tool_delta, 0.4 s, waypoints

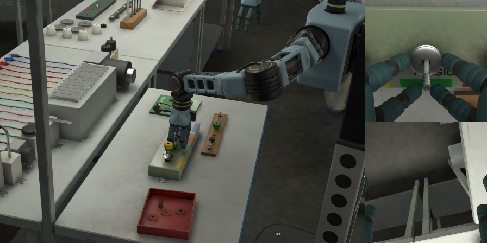R 303 696 2149, 0 100 0, -48 0 -88, 112, tips 19 -66 131, 19 66 131, -19 66 131, -19 -66 131. L 41 918 1561, 0 100 0, 23 0 97, 28, tips 18 22 131, 19 -22 131, -19 -12 129, -19 12 128. Base. Camera 981, 3 47 88, 100 -6 0

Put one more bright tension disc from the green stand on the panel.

R500500500500500500500 L500500480500500500506t501501500i500499500m500494503r500507503 B500500500
